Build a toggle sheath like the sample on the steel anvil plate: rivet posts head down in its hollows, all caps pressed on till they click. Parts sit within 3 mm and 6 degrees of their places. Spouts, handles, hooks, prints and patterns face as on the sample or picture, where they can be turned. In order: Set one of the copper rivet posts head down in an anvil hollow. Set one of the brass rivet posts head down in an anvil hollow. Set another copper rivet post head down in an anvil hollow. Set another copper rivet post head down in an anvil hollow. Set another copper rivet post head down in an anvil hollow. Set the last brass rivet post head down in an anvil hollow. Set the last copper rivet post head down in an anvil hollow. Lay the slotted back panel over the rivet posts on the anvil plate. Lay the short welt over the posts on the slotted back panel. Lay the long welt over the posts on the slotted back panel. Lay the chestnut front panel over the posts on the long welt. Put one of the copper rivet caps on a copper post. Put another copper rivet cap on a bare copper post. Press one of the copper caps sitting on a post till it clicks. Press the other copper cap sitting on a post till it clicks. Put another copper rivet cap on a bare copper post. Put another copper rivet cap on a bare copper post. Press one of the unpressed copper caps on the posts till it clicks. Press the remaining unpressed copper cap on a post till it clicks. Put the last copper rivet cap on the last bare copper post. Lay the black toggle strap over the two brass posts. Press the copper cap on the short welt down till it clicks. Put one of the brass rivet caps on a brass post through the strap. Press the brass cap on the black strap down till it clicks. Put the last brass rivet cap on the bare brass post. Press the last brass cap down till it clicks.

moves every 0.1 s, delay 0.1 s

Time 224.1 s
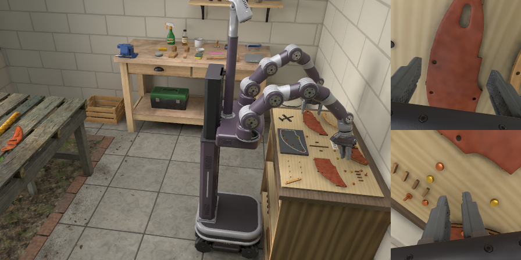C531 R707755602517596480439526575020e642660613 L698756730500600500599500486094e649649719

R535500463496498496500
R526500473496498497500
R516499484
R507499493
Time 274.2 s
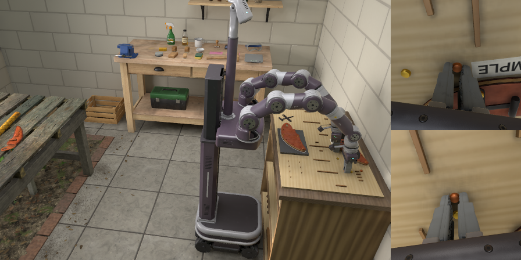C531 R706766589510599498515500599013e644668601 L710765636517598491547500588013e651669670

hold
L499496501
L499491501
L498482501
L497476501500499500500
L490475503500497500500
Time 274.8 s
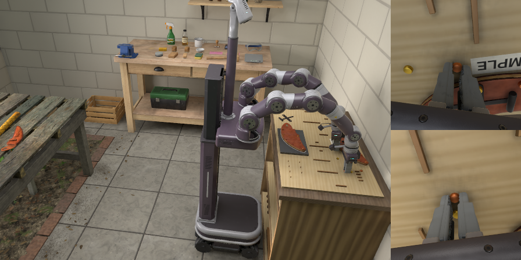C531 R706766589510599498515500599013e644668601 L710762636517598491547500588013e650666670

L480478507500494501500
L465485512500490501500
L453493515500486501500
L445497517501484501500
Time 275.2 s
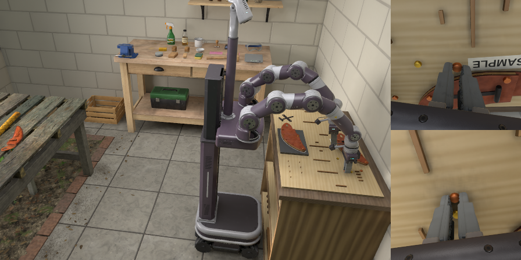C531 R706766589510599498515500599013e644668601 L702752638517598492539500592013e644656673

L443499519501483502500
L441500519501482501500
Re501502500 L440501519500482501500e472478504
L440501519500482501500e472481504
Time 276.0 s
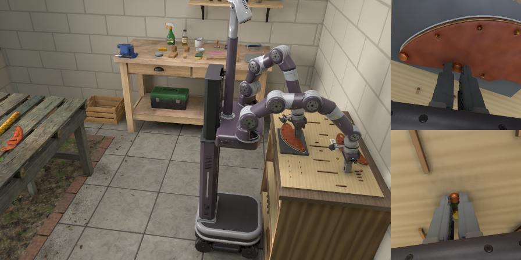C531 R706766589510599498515500599013e644668601 L655752652519598502491500600013e618637678

L478501508500493501500
L489501504
hold
hold
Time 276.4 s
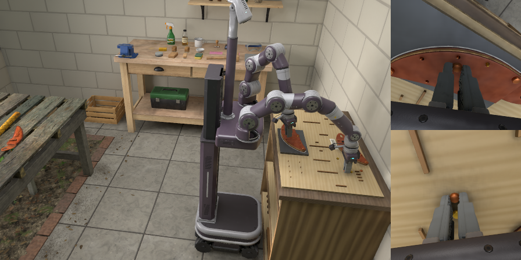C531 R706766589510599498515500599013e644668601 L644752656519598504480500598013e612635679

hold
L499502501
L500505501
L501509501
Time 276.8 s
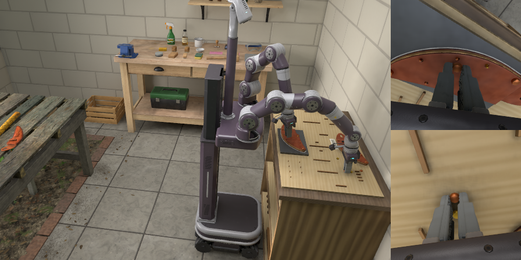C531 R706766589510599498515500599013e644668601 L644753656518598504480500598013e612635679

L500511501
L500510501
L499507500
L499504501
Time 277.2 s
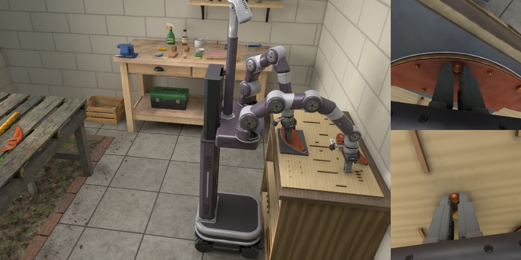C531 R706766589510599498515500599013e644668601 L645757656518598504480500598013e614638677

L499502501
hold
hold
hold
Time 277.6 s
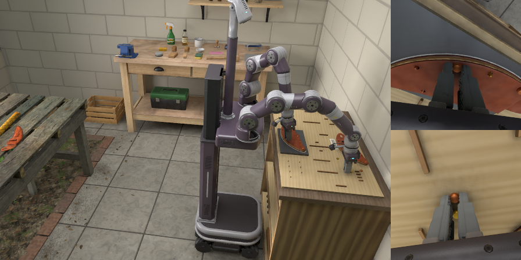C531 R706766589510599498515500599013e644668601 L645758656518598504480500598013e614639677

L500501501500500500510
L500501501500500500507
hold
hold
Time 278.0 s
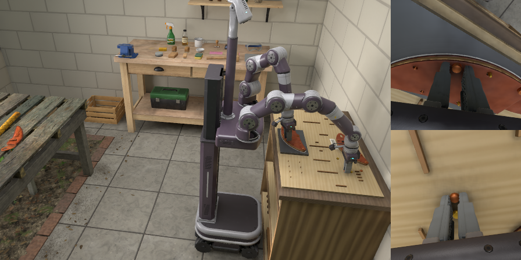C531 R706766589510599498515500599013e644668601 L645758656518598504480500598020e615639676

L499499500
L499498500500500501500
L497495500499500504500
L495494501498500509500
L495495501498500512500
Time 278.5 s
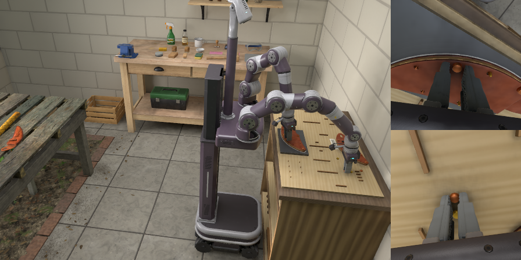C531 R706766589510599498515500599013e644668601 L645758656517599504480500598020e615638676

L496497500498500511500
L496498499498500507500
L497499499499500503500
hold
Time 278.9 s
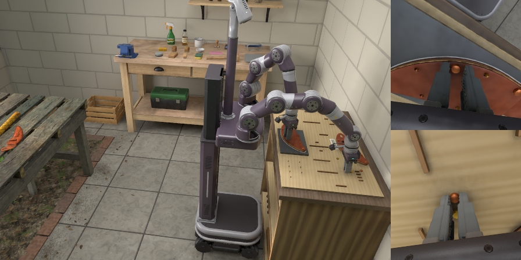C531 R706766589510599498515500599013e644668601 L643756656501600500479500598020e620636677

hold
L500499501500500500480
hold
hold
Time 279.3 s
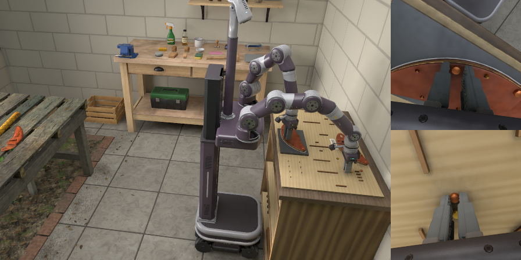C531 R706766589510599498515500599013e644668601 L643756655500600500479500598015e620637677

hold
L499500501
L499502501
L499504501
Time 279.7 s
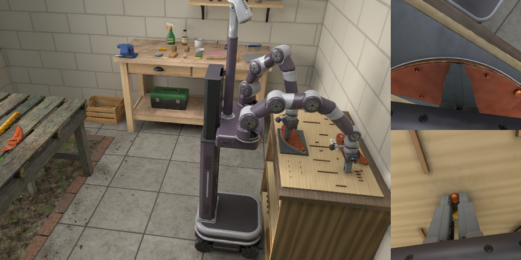C531 R706766589510599498515500599013e644668601 L643756655500600500479500598000e620637677

L499506500
L499507500
L499510501
L499512501
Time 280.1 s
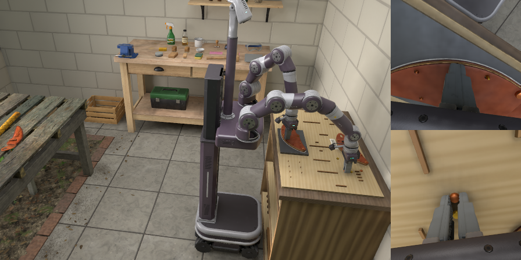C531 R706766589510599498515500599013e644668601 L643757655501600500479500598000e621637676

L499513501
hold
L499514501
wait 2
R500496500 L499511501
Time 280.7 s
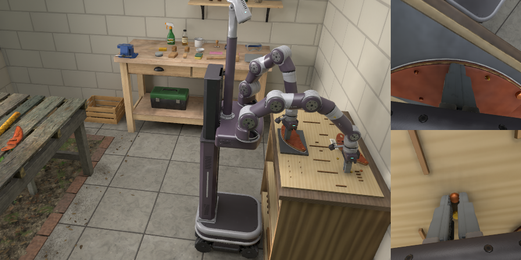C531 R705766589510599498515500599013e644669601 L643758655501600500479500598000e621638676

R500492500 L499508501
R500484500 L499500502
R499477501 L500492504
R493474506500501500500 L503485513
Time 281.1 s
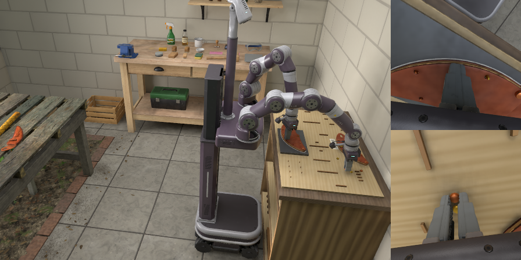C531 R706762589510599498515500599013e643666601 L643757656500600500479500598000e621637676

R485477513500502500500 L505482525500500500520
R475484523500504500500 L510487540
R468491531500506500500 L515492550
R462497536500507501500 L518496557
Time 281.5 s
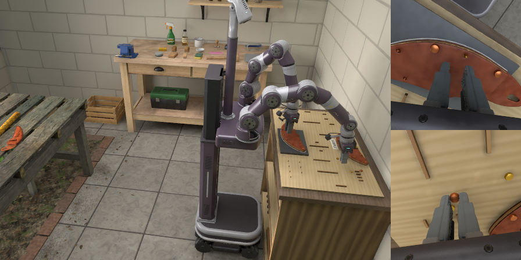C531 R698754595511599498519500598013e638657605 L646751668500600500480500598020e619633685

R458500538501507501500 L518497560
R456501539501507501500 L518497561
R456500539501507501500 L518497560
R456500540501508501500 L517497556
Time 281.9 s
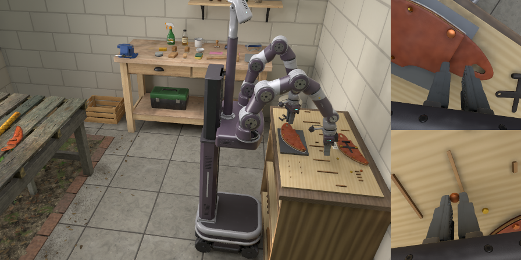C531 R681753611511599496529500596013e628647613 L654750693499600499480501598020e622631698

R456501540501508501500e480485520 L515497550e503501514
R456501540501508501500 L510498537
R456501539501507501500 L506498524
R460501535501506500500 L503499511
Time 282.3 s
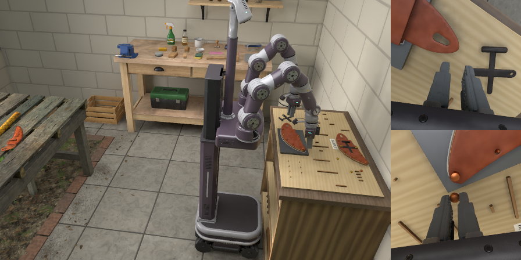C531 R663753628510599495540500592013e618640622 L659749711500600499479501598020e624632709

R465501531501506500500e488497509 Le505498501
R474500522501505501500e487498511
R484500514e492499507 L499499500
R492501507e496501503
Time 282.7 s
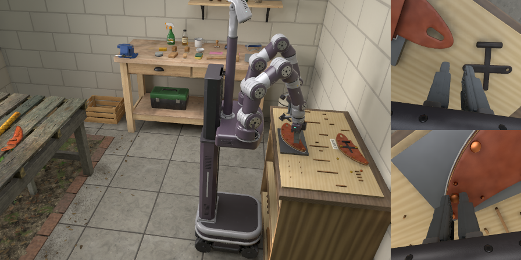C531 R650754639510599495547500588013e610638628 L660749713500600500480500598020e626632710

Re499499502 Le501499500
R499500500500501500500
hold
hold
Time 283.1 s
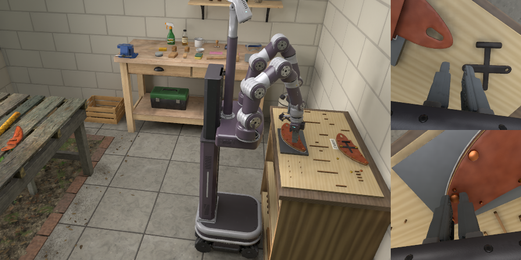C531 R649754640509599495548500588013e609638629 L660749713500600500479500598020e625631710

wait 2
R499499499 L499499498
R499499498
hold
R499500499
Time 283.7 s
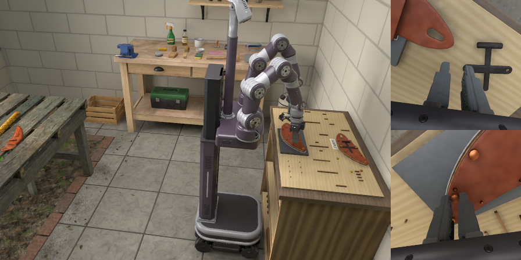C531 R649754640509599495548500588013e609638629 L660749712500600500479500598020e625631710

hold
hold
R499502500
R499505500
R500508500
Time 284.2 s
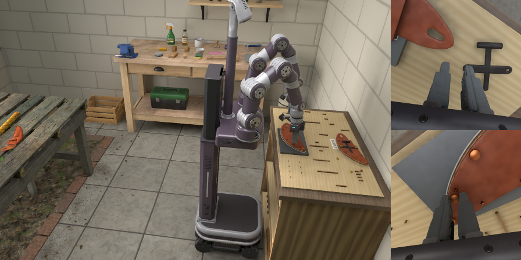C531 R649755640509599495548500588013e609638629 L660749712500600500479500598020e625631710

R500511500
R499510500
R499507500
R499504499
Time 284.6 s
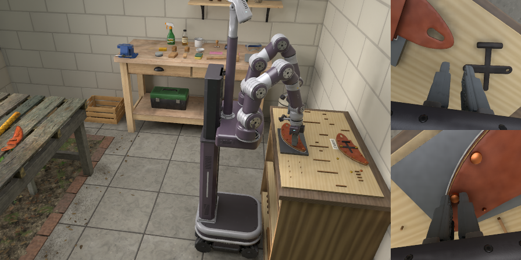C531 R649759640509599495548500588013e612641630 L660749712500600500479500598020e625631710

R499502499
hold
hold
R499502499500500500510
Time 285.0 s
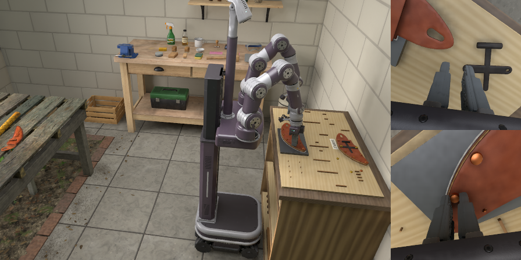C531 R649759640509599495548500588013e613641630 L660749712500600500479500598020e625631710

R499502499500500500508
hold
hold
R499500500
R499498500500500501500
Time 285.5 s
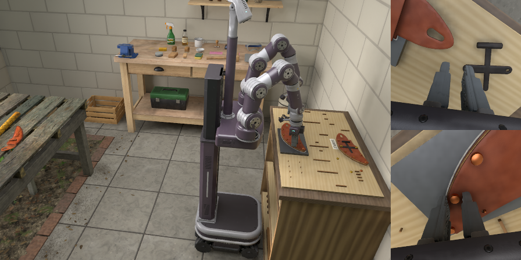C531 R649760640509599495548500588021e613641630 L660749712500600500479500598020e625631710

R498496500501500502500
R496494501502500504500
R495494502503500506500
R495496502503500506500
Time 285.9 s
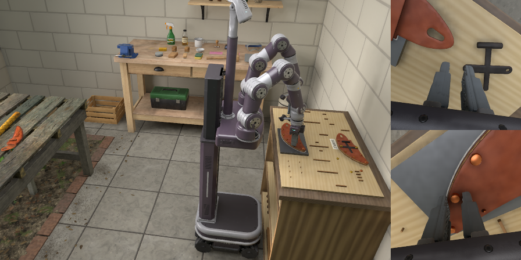C531 R648758641505600497548500588021e613640630 L660749712500600500479500598020e625631710

R497497501503500504500
hold
hold
hold
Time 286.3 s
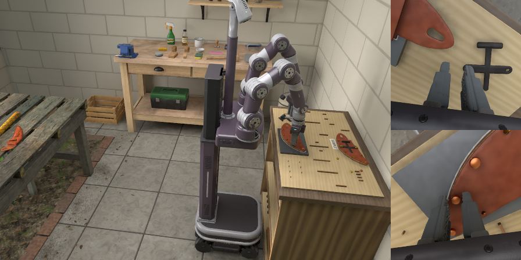C531 R648757641500600500548500588021e614640629 L660749712500600500479500598020e625631710

R499499500500500500479
hold
hold
hold
